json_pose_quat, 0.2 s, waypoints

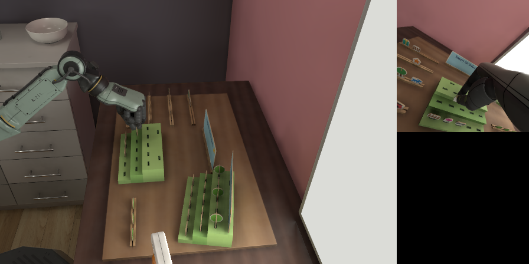R 478 -299 110, 10 -9 -99, 51 -85 13, 0, tips 19 46 149, 22 61 150, 8 54 75, -14 52 67. Base. Camera -143 -947 797, 65 43 -63, 58 -82 3
{"arm": {"position": [0.478, -0.299, 0.110], "rotation": [0.059, 0.962, 0.266, 0.033], "gripper": 0.000, "thumb": [0.019, 0.046, 0.149], "index": [0.022, 0.061, 0.150], "middle": [0.008, 0.054, 0.075], "ring": [-0.014, 0.052, 0.067]}, "base": [0.000, 0.000, 0.000]}

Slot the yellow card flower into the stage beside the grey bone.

{"arm": {"position": [0.428, -0.313, 0.109], "rotation": [0.058, 0.962, 0.265, 0.030], "thumb": [0.021, 0.058, 0.145], "index": [0.024, 0.049, 0.146]}}
